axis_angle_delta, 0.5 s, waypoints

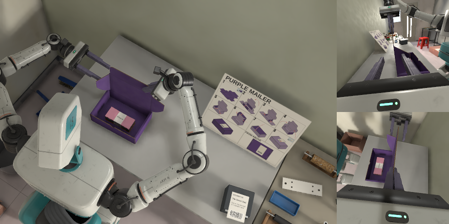R 503 -72 258, -1 57 -82, 100 1 0, 2. L 508 151 183, 0 -99 -14, -100 -1 4, 64. Base. Camera -180 -405 1686, 40 13 -91, 48 -87 9

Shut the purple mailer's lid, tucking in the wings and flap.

right position: 0.1 0.1 0.0; rotation: 0.02 0.04 -1.00 0.4; gripper: 0.0
left position: -0.8 -5.5 0.1; rotation: -0.59 0.29 -0.76 0.2; gripper: 6.4
base: 0.0 0.0 0.0
